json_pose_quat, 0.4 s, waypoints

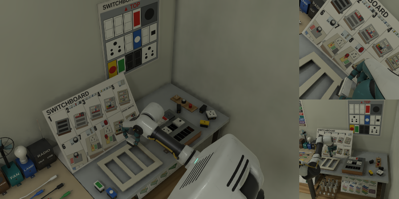R 524 -469 108, 0 0 -100, 99 -10 0, 25, tips 16 19 124, 14 73 125, 7 45 63, -10 42 56, -22 42 51. Base. Camera -24 244 1051, 42 -66 -63, -84 -54 0
{"arm": {"position": [0.524, -0.469, 0.108], "rotation": [0.001, -0.743, -0.670, 0.001], "gripper": 0.025, "thumb": [0.016, 0.019, 0.124], "index": [0.014, 0.073, 0.125], "middle": [0.007, 0.045, 0.063], "ring": [-0.010, 0.042, 0.056], "little": [-0.022, 0.042, 0.051]}, "base": [0.000, 0.000, 0.000]}

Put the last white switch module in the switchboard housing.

{"arm": {"position": [0.463, -0.628, 0.110], "rotation": [-0.002, -0.781, -0.624, 0.001], "gripper": 0.010, "thumb": [0.017, 0.039, 0.120], "index": [0.017, 0.053, 0.121], "ring": [-0.011, 0.042, 0.056], "little": [-0.021, 0.042, 0.051]}}
